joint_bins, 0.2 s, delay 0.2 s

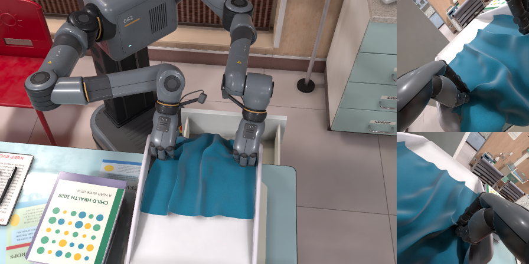R joints 78 71 -65 117 65 -107 111, 584 -245 902, 0 0 -100, 59 -80 0, 0, tips 17 32 123, 23 47 124, 6 49 124, -13 48 121. L joints 95 18 -63 47 90 -63 -5, 723 -100 901, 0 0 -100, -61 79 1, 0, tips 15 -34 125, 24 -48 124, 6 -49 125, -13 -48 121. Torso joints 450. Camera 1233 -652 2050, -46 37 -81, 63 78 -1

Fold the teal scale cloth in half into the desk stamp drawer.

131 138 133 138 126 129 116 0 128 128 128 128 128 128 128 127 128 128 128 128 129 137 130 139 122 132 143 0 128 128 128 128 128 128 128 128 128 128 128 128 128
